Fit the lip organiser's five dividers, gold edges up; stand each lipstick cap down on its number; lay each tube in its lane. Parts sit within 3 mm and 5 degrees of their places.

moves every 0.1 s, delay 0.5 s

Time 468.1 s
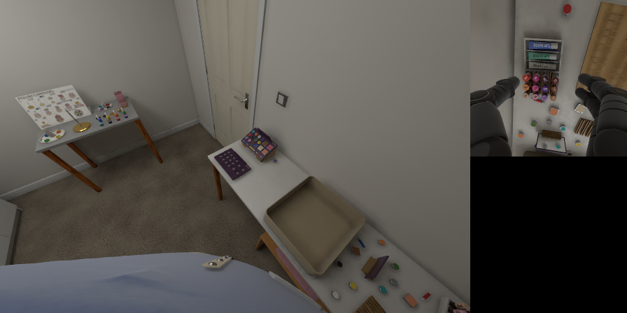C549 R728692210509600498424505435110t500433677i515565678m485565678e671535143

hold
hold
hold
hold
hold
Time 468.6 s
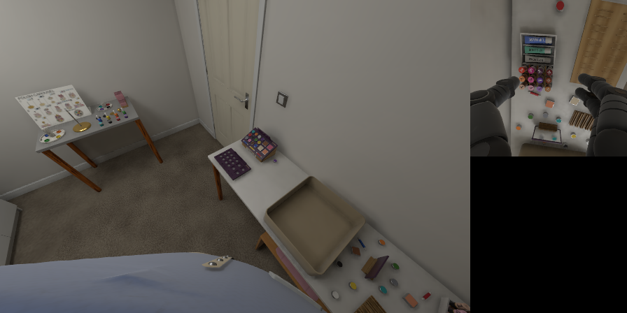C549 R722688210508600498424505436110t500433677i515565678m485565678e669534140

hold
hold
hold
hold
hold
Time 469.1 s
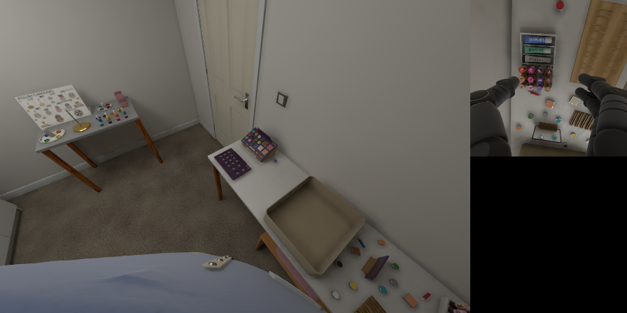C549 R722688210508600498424505436110t500433677i515565678m485565678e669534140

hold
hold
hold
hold
hold
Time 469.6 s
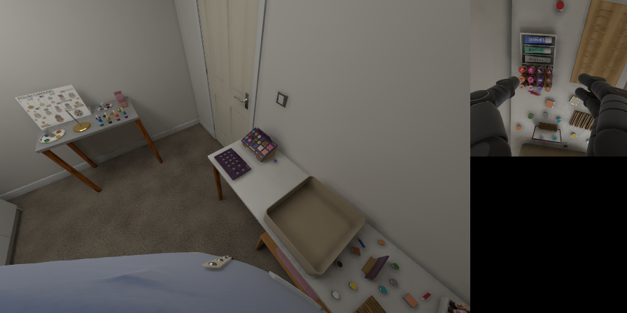C549 R722688210508600498424504436110t500433677i515565678m485565678e669534140

done
